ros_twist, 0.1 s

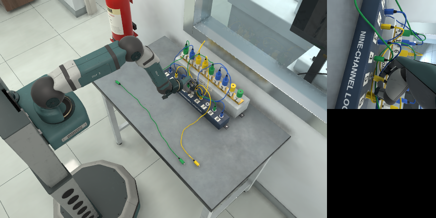R 721 -166 876, 46 -65 -61, 84 54 6, 2, tips 17 34 106, 18 58 108, 7 45 63. Base. Camera -70 -766 2125, 38 42 -82, 73 -68 -1

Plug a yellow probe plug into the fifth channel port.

twist: {linear: {x: 0.000, y: 0.000, z: 0.000}, angular: {x: 0.00, y: 0.00, z: 0.00}}
gripper: {position: 0.000}
thumb: {thumb_x: 0.000, thumb_y: 0.000, thumb_z: 0.000}
index: {index_x: 0.000, index_y: 0.000, index_z: 0.000}
middle: {middle_x: 0.000, middle_y: 0.000, middle_z: 0.000}
cmd_vel: {linear: {x: 0.000, y: 0.000}, angular: {z: 0.00}}
